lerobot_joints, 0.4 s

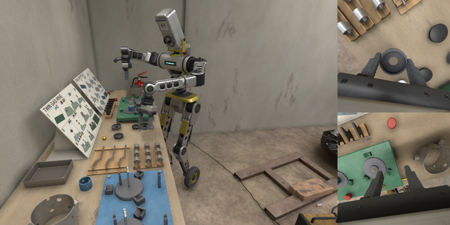R joints 119 84 -101 134 -76 101 -85, 289 -310 205, 0 0 -100, -70 -71 0, 49. L joints 85 34 -91 65 -99 74 -145, 607 241 80, 21 1 -98, 5 -100 0, 59. Torso joints 431. Base. Camera 1240 966 571, -69 -60 -40, -66 75 1
{"right_j1.pos": 118.8, "right_j2.pos": 84.0, "right_j3.pos": -100.8, "right_j4.pos": 133.8, "right_j5.pos": -75.5, "right_j6.pos": 100.8, "right_j7.pos": -84.8, "right_grip.pos": 45, "left_j1.pos": 85.1, "left_j2.pos": 34.0, "left_j3.pos": -91.2, "left_j4.pos": 65.2, "left_j5.pos": -99.1, "left_j6.pos": 74.5, "left_j7.pos": -144.6, "left_grip.pos": 53, "t1.pos": 430.5, "forward.pos": 0.0, "left.pos": 0.0, "turn_left.pos": 0.0}

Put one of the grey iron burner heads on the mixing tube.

{"right_j1.pos": 118.8, "right_j2.pos": 84.0, "right_j3.pos": -100.8, "right_j4.pos": 133.9, "right_j5.pos": -75.5, "right_j6.pos": 100.8, "right_j7.pos": -84.7, "right_grip.pos": 45, "left_j1.pos": 89.8, "left_j2.pos": 32.1, "left_j3.pos": -89.9, "left_j4.pos": 78.4, "left_j5.pos": -98.1, "left_j6.pos": 80.6, "left_j7.pos": -139.0, "left_grip.pos": 44, "t1.pos": 430.6, "forward.pos": 0.0, "left.pos": 0.0, "turn_left.pos": 0.0}
